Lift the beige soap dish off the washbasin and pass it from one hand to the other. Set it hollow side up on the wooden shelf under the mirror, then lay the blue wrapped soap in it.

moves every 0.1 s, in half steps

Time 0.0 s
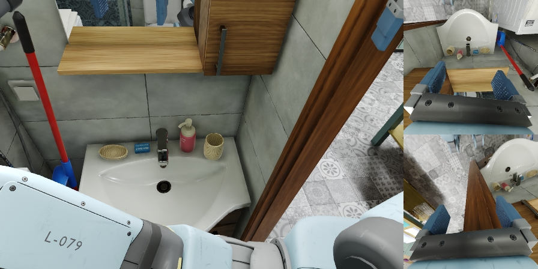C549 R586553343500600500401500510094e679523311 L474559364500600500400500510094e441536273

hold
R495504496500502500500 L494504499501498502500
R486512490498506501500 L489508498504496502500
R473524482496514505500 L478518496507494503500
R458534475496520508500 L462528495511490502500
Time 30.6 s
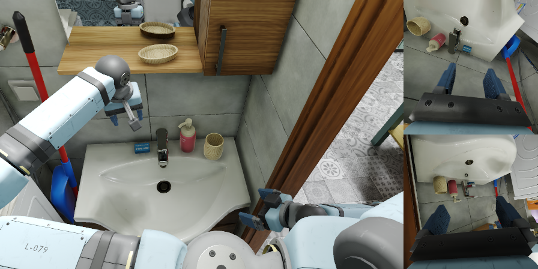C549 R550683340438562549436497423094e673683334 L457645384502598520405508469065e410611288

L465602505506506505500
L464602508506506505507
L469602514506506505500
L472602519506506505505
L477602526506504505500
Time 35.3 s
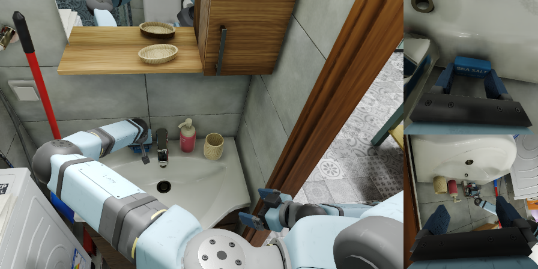C549 R550683341438562549436497423094e673683334 L452729429494594534402500481062e431630335

L483448473
L485442464
L489442456500498500500
L494438446500496500500
L498432433500496500500
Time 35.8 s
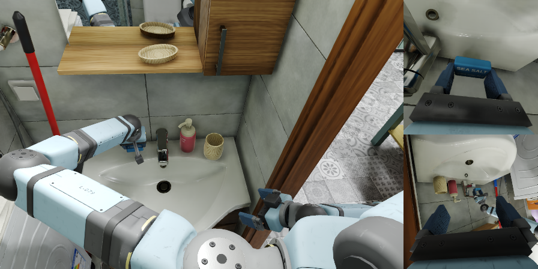C549 R550683341438562549436497423094e673683334 L449712416493594534402500479062e421622321

L501426428499496498500
L505422426497496499500
L509416433498494501500
L514414439500494500500
L521410449499496498500
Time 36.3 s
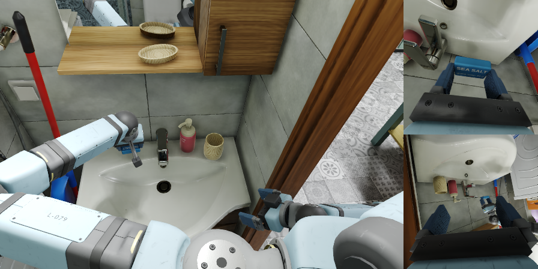C549 R550683341438562549436497423094e673683334 L452689398491594533403500475062e412615300

L524406454499496498500
L528402463500496500500
L532402473498496501500
L537402484498496501500
L539400493500496500500
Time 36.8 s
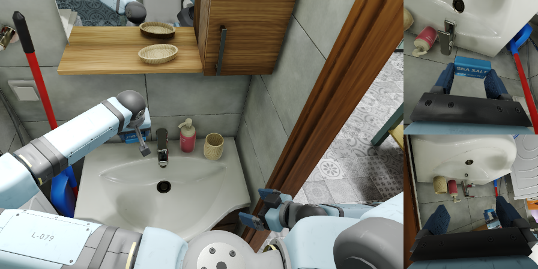C549 R550683341438562549436497423094e673683334 L460662389489594533404499471062e410612291

L542400498499496498500
L544402501499496498500
L545402505500496500500
Re501500502 L545402505e510478546
L545402505500498500500
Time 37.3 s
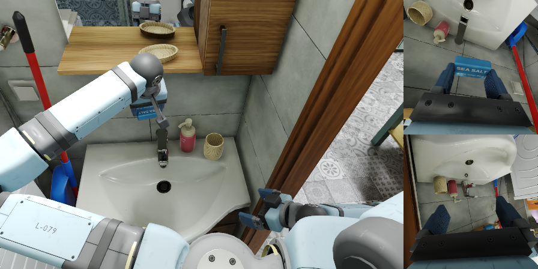C549 R550683341438562549436497423094e673683334 L472635390489594533405500468062e412609299

L546398507500496500500
L545402508500496500500
L539404514500496500500
L532408532500494500500
L519416552500494500500
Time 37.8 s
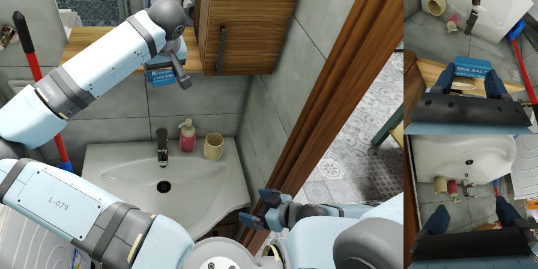C549 R550683340438561549436497423094e673683334 L483607395487594532407500463062e418601316

L499438576500492500500e535466561
L481460589500492500500e533468550
L472480585501492502500
L471494574503494501500
L478500552503496501500
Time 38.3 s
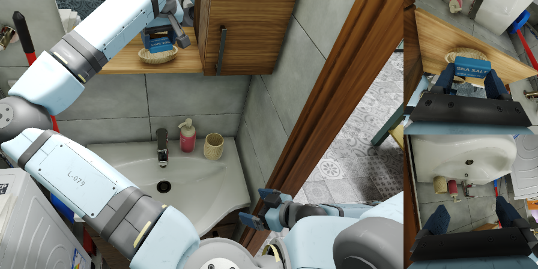C549 R550683341438562549436497423094e673683334 L478599417486594531410500457062e427594329

L486502532
L491502516
L496502505500500500500
L500500500
hold
L501502502
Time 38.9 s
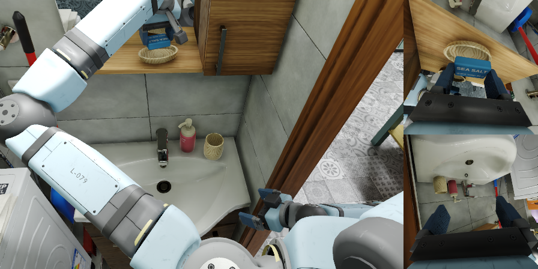C549 R550683341438562549436497423094e673683334 L476599420485594531410500457062e428594331

L498508508
L499516516501498502500
L499524520
L499528520
L499528513
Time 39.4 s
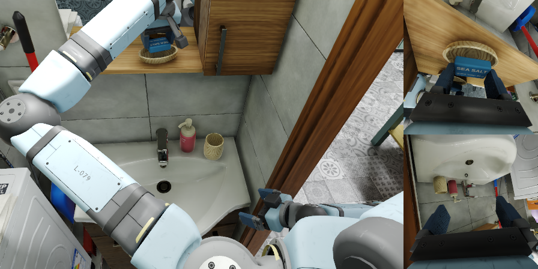C549 R550683341438562549436497423094e673683334 L476605424484594531410499456062e429596333

L499524506
L498522501
L500520500500500500510
L500512500500500500505
hold
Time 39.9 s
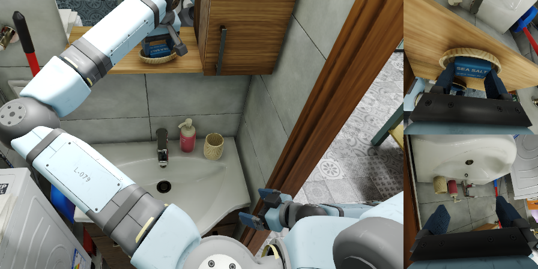C549 R550683341438562549436497423094e673683334 L476610425484594531410499456062e428598333

hold
hold
hold
hold
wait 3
L500488500
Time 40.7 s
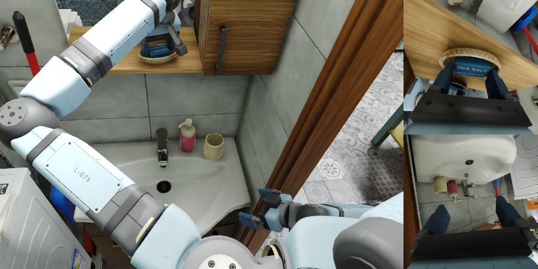C549 R550683341438562549436497423094e673683334 L476610424484594531410499456067e428598333

L500476500
L500466490503500501500
L498462477506500501504e491486484
L493472451508500502500e475494461
L490484426513500501509
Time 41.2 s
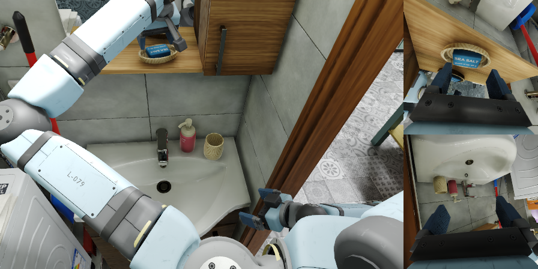C549 R550683341438561549436497423094e673683334 L475601417483592536410501456076e426595329

L487490411516500501500
L488490406517500503503
L491492416514500503500
L494494431511500502500
L496496452507500500500
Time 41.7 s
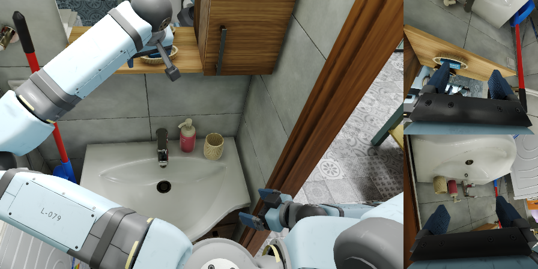C549 R550683340438562549436497423094e673683334 L473599394482585549410505457079e416601310

L496498469504498499500
L498500487
L501500497500500500500
hold
hold
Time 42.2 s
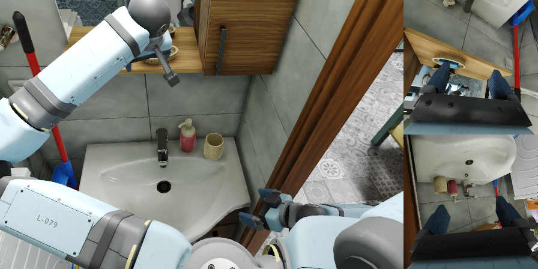C549 R550683341438562549436497423094e673683334 L473599392481585550410506456079e415602307

hold
hold
L500500500
hold
hold
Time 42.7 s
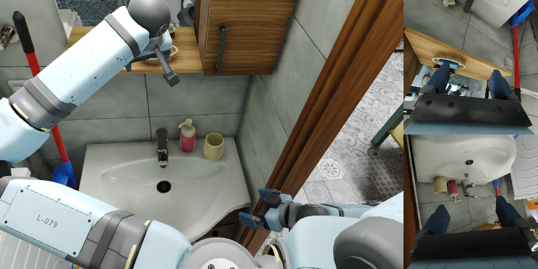C549 R550683341438562549436497423094e673683334 L473599392481585550410506456079e415602307

done
